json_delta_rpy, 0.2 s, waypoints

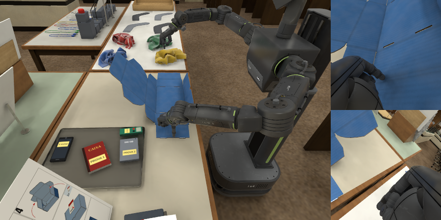R 568 -359 146, 7 8 -99, 95 29 9, 0, tips 18 37 67, 15 40 105, 5 37 62, -8 33 56, -19 33 50. L 563 237 13, 1 -1 -100, -52 85 -1, 54, tips 12 7 104, 12 -83 105, 5 -37 60, -8 -34 53, -18 -33 48. Base. Camera 596 844 642, -2 -76 -65, -100 2 1

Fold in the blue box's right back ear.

{"right": {"position": {"x": 45.5, "y": 49.6, "z": -38.2}, "rotation": {"roll": 9.7, "pitch": -1.8, "yaw": 0.8}, "thumb": {"thumb_x": 0.0, "thumb_y": 0.0, "thumb_z": -0.1}, "index": {"index_x": 0.0, "index_y": -0.9, "index_z": 0.2}, "middle": {"middle_x": 0.0, "middle_y": 0.5, "middle_z": 0.4}, "ring": {"ring_x": -0.1, "ring_y": -0.2, "ring_z": 0.3}, "little": {"little_x": -0.4, "little_y": 0.0, "little_z": 0.8}}, "left": {"position": {"x": -0.8, "y": 1.8, "z": -16.2}, "rotation": {"roll": -1.0, "pitch": -0.1, "yaw": -0.1}, "grip": 0.49, "thumb": {"thumb_x": 1.0, "thumb_y": -6.5, "thumb_z": 2.0}, "index": {"index_x": 0.1, "index_y": 3.8, "index_z": 0.9}, "middle": {"middle_x": 0.0, "middle_y": -0.1, "middle_z": -1.3}, "ring": {"ring_x": 0.0, "ring_y": 0.1, "ring_z": -1.3}, "little": {"little_x": 0.3, "little_y": -0.4, "little_z": -0.6}}, "base": {"forward": 0.0, "left": -0.1, "turn_left": 0.0}}
